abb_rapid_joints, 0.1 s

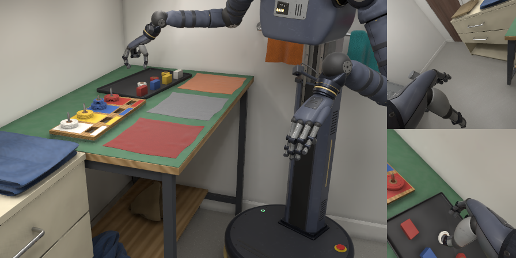R joints -49 39 55 103 42 -58 29, 232 -681 110, 0 0 -100, 61 -79 0, 54, tips 15 12 124, 24 81 126, 6 82 125, -10 40 66, -22 39 60. L joints -3 29 -2 124 21 -81 17, 454 287 113, 0 0 -100, -100 0 0, 96, tips 15 12 123, 21 -106 124, 4 -106 125, -13 -107 122, -28 -104 102. Torso joints 776. Base. Camera 1400 845 596, -65 -66 -38, -71 70 0
T_ROB_R: MoveAbsJ [-49.0,39.0,55.3,103.3,42.4,-58.3,28.6], vmax, fine, tool0;
T_ROB_R: g_MoveTo 54.5;
T_ROB_R: Set_thumb [14.9,11.8,124.4];
T_ROB_R: Set_index [23.5,81.0,125.6];
T_ROB_R: Set_middle [6.0,81.6,125.3];
T_ROB_R: Set_ring [-9.8,39.9,65.7];
T_ROB_R: Set_little [-21.6,39.3,59.6];
T_ROB_L: MoveAbsJ [-2.8,29.2,-1.5,124.3,21.3,-80.8,17.3], vmax, fine, tool0;
T_ROB_L: g_MoveTo 96.0;
T_ROB_L: Set_thumb [15.0,12.0,123.1];
T_ROB_L: Set_index [21.1,-105.7,124.2];
T_ROB_L: Set_middle [4.0,-106.2,125.3];
T_ROB_L: Set_ring [-12.6,-106.9,121.5];
T_ROB_L: Set_little [-28.2,-104.4,102.2];
Set_torso [776.0];
Set_base [0.0,0.0,0.0];

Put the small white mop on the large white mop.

T_ROB_R: MoveAbsJ [-48.1,35.4,57.2,100.4,43.3,-56.4,22.7], vmax, fine, tool0;
T_ROB_R: g_MoveTo 54.3;
T_ROB_R: Set_thumb [15.0,12.2,124.4];
T_ROB_R: Set_index [23.5,80.5,125.6];
T_ROB_R: Set_middle [5.9,81.7,125.3];
T_ROB_R: Set_ring [-9.8,39.9,65.4];
T_ROB_R: Set_little [-21.4,39.3,59.7];
T_ROB_L: MoveAbsJ [-2.8,29.2,-1.6,124.2,21.2,-80.8,17.3], vmax, fine, tool0;
Set_base [0.0,-0.1,0.0];
